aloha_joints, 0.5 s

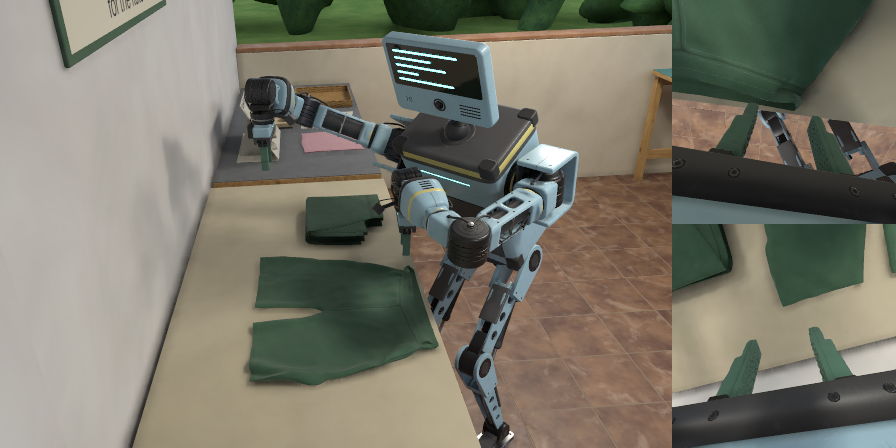R joints 150 54 -93 83 106 -115 -103, 506 -386 1149, 0 -1 -100, 71 71 -1, 54. L joints 112 3 -84 121 87 -98 72, 287 -43 910, 0 0 -100, -71 -71 0, 55. Torso joints 379. Base. Camera 1469 918 1764, -61 -65 -46, -72 70 -3
[1.959, 0.059, -1.460, 2.116, 1.524, -1.715, 1.261, 0.50, 2.625, 0.947, -1.623, 1.446, 1.848, -2.001, -1.805, 0.49, 0.379, 0.000, 0.000, 0.000]

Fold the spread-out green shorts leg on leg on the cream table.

[1.960, 0.059, -1.458, 2.116, 1.526, -1.717, 1.261, 0.50, 2.626, 0.947, -1.623, 1.447, 1.848, -2.001, -1.804, 0.49, 0.379, 0.000, -0.025, 0.055]
